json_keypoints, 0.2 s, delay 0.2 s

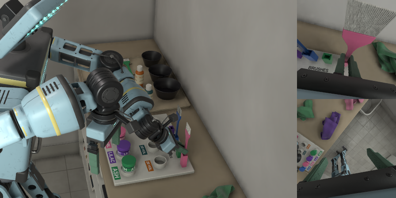R 340 -439 441, 0 0 -100, -42 -91 0, 110. L 624 -48 98, 74 14 -66, 19 -98 1, 11. Base. Camera 369 -1248 1194, 7 81 -58, 100 -6 4
{"right": {"points": [340.2, -438.5, 561.2, 367.5, -379.7, 441.1, 312.7, -497.6, 441.3]}, "left": {"points": [535.8, -64.4, 177.2, 627.4, -62.9, 98.2, 621.4, -32.4, 97.9]}, "base": [0.0, 0.0, 0.000]}

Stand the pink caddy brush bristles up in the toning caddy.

{"right": {"points": [340.5, -438.6, 560.9, 367.8, -379.8, 440.8, 313.0, -497.6, 441.0]}, "left": {"points": [535.7, -64.5, 176.4, 628.6, -69.9, 97.3, 619.9, -25.6, 96.9]}}
